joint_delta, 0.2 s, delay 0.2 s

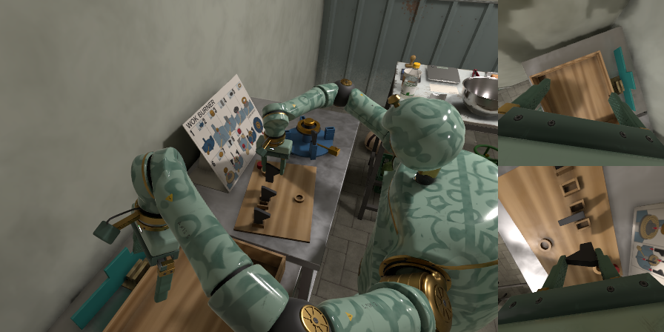R joints 115 38 -96 102 -114 110 -67, 503 -168 117, 0 1 -100, 100 7 0, 52. L joints 148 45 -117 79 146 -130 129, 551 388 308, 17 29 -94, 84 -54 -2, 110. Torso joints 258. Base. Camera 246 588 815, 32 -69 -65, -92 -40 -3

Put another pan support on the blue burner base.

R555621476499493555491490 L500500500501500500501500 B500500500
